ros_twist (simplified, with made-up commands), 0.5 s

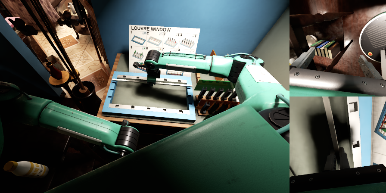R 600 -284 67, 13 -6 -99, 86 -49 14, 10. L 298 65 90, 16 46 -87, -66 -61 -44, 110. Base. Head -24 56. Camera 122 -31 712, 52 -23 -83, -40 -92 0

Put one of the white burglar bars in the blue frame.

right_twist: {linear: {x: 0.002, y: 0.003, z: -0.015}, angular: {x: 0.00, y: 0.00, z: 0.00}}
right_gripper: {position: 0.000}
left_twist: {linear: {x: 0.000, y: 0.000, z: 0.000}, angular: {x: 0.00, y: 0.00, z: 0.00}}
left_gripper: {position: 0.110}
cmd_vel: {linear: {x: 0.000, y: 0.000}, angular: {z: 0.000}}
head: {pan: 0.00, tilt: 0.00}
